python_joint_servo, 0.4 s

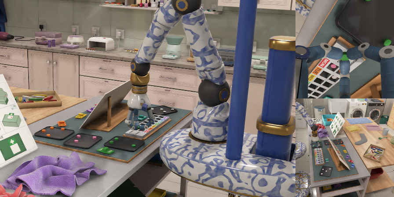R joints -58 19 -60 140 31 35 -35, 344 17 55, -1 1 -100, 99 15 -1, 9, tips 0 -12 131, 11 6 131, -11 7 131. Torso joints 483. Base. Camera -312 1440 608, 39 -88 -26, -91 -41 4
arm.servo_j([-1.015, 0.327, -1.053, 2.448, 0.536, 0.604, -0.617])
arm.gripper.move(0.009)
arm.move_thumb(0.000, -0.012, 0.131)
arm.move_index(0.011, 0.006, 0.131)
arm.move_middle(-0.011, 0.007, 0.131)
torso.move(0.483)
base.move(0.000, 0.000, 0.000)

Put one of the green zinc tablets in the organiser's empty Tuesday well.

arm.servo_j([-0.736, 0.480, -1.099, 2.388, 0.732, 0.675, -0.514])
arm.gripper.move(0.000)
arm.move_thumb(0.000, -0.006, 0.128)
arm.move_index(0.002, 0.002, 0.125)
arm.move_middle(-0.003, 0.002, 0.125)
